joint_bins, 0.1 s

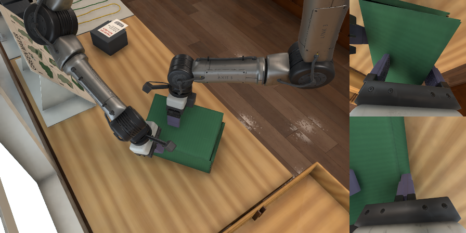R joints 28 16 -97 79 55 -51 -36, 202 20 75, -31 29 -91, 93 30 -22, 0. L joints -21 13 -60 103 -16 -80 -11, 79 14 126, 7 2 -100, -96 -27 -8, 78. Torso joints 732. Base. Camera 551 313 858, -50 -33 -80, -57 82 2

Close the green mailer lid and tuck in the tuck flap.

128 128 128 128 128 128 128 1 127 127 125 123 116 132 134 210 128 128 128 128
